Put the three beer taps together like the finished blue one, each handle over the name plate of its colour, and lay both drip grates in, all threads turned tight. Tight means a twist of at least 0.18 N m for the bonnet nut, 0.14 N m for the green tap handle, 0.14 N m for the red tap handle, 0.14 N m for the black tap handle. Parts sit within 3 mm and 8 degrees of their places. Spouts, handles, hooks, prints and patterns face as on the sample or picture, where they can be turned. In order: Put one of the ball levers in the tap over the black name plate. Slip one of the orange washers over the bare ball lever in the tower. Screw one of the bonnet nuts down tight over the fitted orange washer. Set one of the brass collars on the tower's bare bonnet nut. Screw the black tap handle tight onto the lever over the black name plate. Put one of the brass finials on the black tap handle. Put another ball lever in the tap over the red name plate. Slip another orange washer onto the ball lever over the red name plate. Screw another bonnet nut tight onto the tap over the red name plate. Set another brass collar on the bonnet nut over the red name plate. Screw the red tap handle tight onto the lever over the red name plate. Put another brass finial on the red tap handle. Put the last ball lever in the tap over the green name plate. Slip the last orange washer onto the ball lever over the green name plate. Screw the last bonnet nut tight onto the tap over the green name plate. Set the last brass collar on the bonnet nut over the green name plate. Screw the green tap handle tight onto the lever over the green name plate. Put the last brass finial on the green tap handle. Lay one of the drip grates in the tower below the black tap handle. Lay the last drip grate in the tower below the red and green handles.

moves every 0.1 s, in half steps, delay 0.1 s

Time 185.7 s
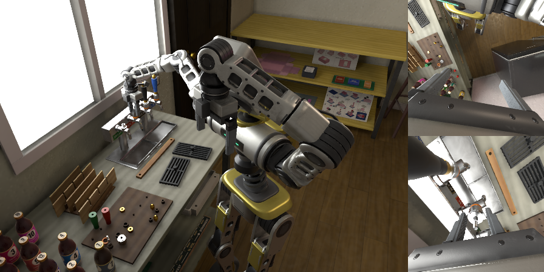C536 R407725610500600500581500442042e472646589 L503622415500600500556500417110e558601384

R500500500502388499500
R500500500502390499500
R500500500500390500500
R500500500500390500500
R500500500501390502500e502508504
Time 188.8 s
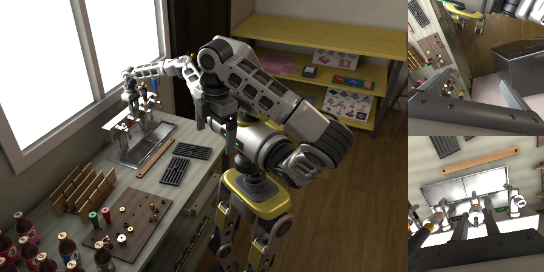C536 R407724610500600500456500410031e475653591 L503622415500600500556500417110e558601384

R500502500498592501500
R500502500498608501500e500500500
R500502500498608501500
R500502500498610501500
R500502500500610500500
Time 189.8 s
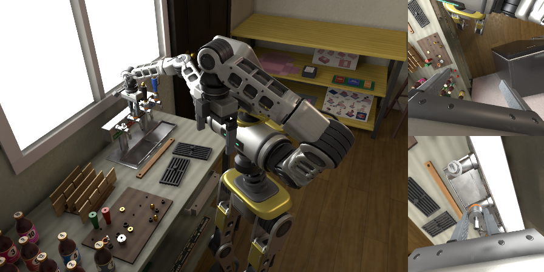C536 R407725610500600500427500569031e474652591 L503622415500600500556500417110e558601384

R500502500499610498500
R500502500499610498500e499500498
R500502500500610500500
R500502500498610501500
R500502500498608501500
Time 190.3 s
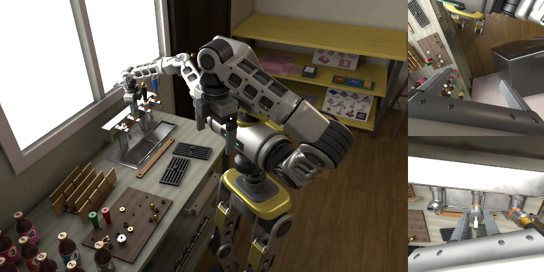C536 R407725610500600500522500598031e474650590 L503622415500600500556500417110e558601384

R500500500498608501500
R499500498498610501500e498498501
R499500498498610501500
R499500498498610501500
R500500500500610500500
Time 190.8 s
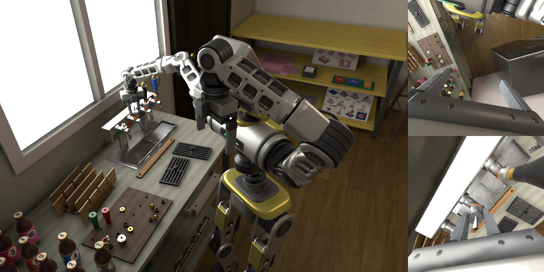C536 R407725610500600500595500532031e473648590 L503622415500600500556500417110e558601384

R500500500500608500500e502498499
R500500500498608501500
R499500498498610501500
R499500498500610500500
R500500500500610500500
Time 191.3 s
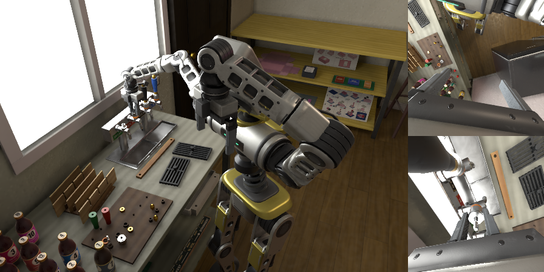C536 R407725610499600500576500435031e473647589 L503622415500600500556500417110e558601384

R500500500500610500500e499496498
R500500500500604500500
R500500500500572500500
R500500500500536500512
R500500500500514500500
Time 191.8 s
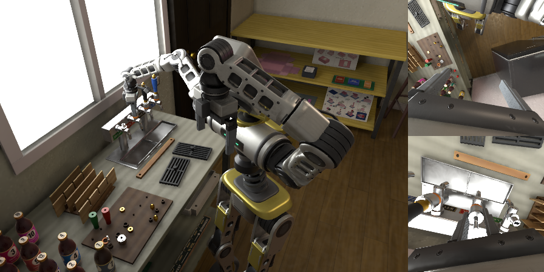C536 R407725610500600501502501400030e472645588 L503622415500600500556500417110e558601384

R500500500
hold
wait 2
R500500500500454500500
R500500500500406500500
R500500500500390500500
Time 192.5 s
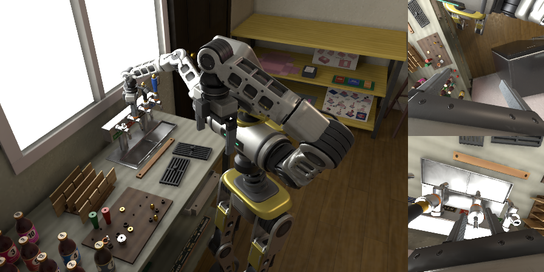C536 R407725610500600500512500401042e472645588 L503622415500600500556500417110e558601384

R500502500500390500500e506512504
R500502500500390500500
R500500500500388500500
R500500500502388499500
R500500500502390499500
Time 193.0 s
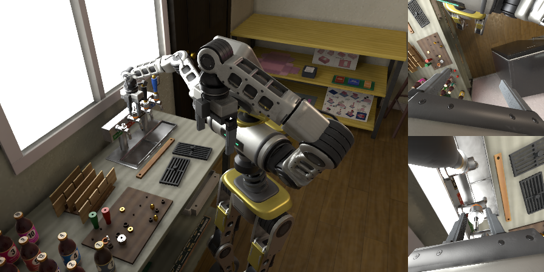C536 R407725610500600500596500470042e473647589 L503622415500600500556500417110e558601384

R502500499500390500500e506510504
R502500499500388500500
R500500500501388502500
R500500500500390500500
R500500500500390500500
